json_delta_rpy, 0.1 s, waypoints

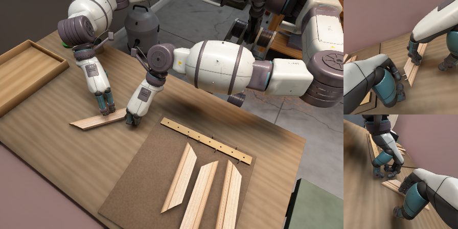R 817 -269 34, 1 5 -100, 62 79 4, 52, tips 21 22 153, 30 94 156, 6 95 154. L 787 -158 3, -8 -23 -97, -98 -17 12, 3, tips 24 -41 133, 27 -75 135, 8 -54 93. Base. Camera 1097 162 640, -49 -27 -83, -53 85 3

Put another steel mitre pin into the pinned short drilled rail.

{"right": {"position": {"x": -0.6, "y": -1.0, "z": -31.8}, "rotation": {"roll": -3.0, "pitch": 2.2, "yaw": 0.2}, "grip": 0.48, "thumb": {"thumb_x": 0.1, "thumb_y": 0.3, "thumb_z": 0.1}, "index": {"index_x": 1.8, "index_y": 9.6, "index_z": 1.5}, "middle": {"middle_x": 0.0, "middle_y": -0.5, "middle_z": 0.1}}, "left": {"position": {"x": 3.8, "y": -5.6, "z": -5.2}, "rotation": {"roll": 0.3, "pitch": 0.2, "yaw": -0.5}, "grip": 0.03, "thumb": {"thumb_x": 0.9, "thumb_y": -0.4, "thumb_z": 0.0}, "index": {"index_x": -0.8, "index_y": -0.6, "index_z": 0.5}, "middle": {"middle_x": 0.1, "middle_y": -0.6, "middle_z": -0.2}}, "base": {"forward": 0.2, "left": 0.1, "turn_left": 0.0}}
